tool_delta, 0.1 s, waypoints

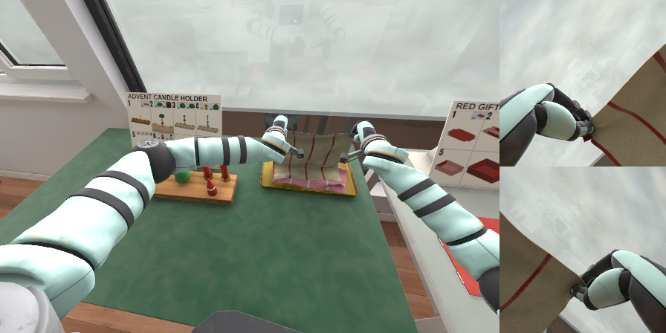R 336 394 506, 13 76 63, 15 -65 75, 0, tips 17 40 102, 16 47 105, 3 42 103. L 99 395 554, 13 76 63, -15 65 -75, 0, tips 13 -37 104, 19 -42 106, 4 -40 104. Base. Head 15 38. Camera 588, -3 72 69, 100 4 0

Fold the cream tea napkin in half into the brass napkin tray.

R500501508500499500500t498517491i500482492m500496498 L500499508499501500501t504474486i496520489m500507496 B500500500 E501500
